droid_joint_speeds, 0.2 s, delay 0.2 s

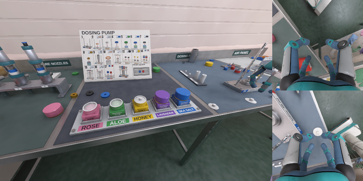R joints 24 120 -80 106 -62 35 67, 179 -653 72, 0 -1 -100, -6 100 -1, 31, tips 0 -22 123, 23 0 123, 0 22 124, -23 0 123. L joints 68 79 -74 133 -95 78 -111, 334 291 137, 1 0 -100, -100 1 -1, 59, tips 0 36 123, 36 0 123, 0 -36 123, -36 0 123. Torso joints 484. Base. Head -29 34. Camera 154 -42 274, 72 -39 -57, -48 -88 0

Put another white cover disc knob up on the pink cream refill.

[-0.01, -0.06, -0.01, -0.01, -0.06, -0.03, -0.24, 0.82, 0.000, 0.007, 0.002, 0.000, 0.000, 0.000, 0.000, 0.009, 0.004, -0.005, 0.000, 0.002, 0.00, 0.00, 0.00, 0.00, 0.00, 0.00, 0.00, 0.53, 0.000, 0.000, 0.000, 0.000, 0.000, 0.000, 0.000, 0.000, 0.000, 0.000, 0.000, 0.000, 0.000, 0.000, 0.000, 0.00, 0.00, 0.00]
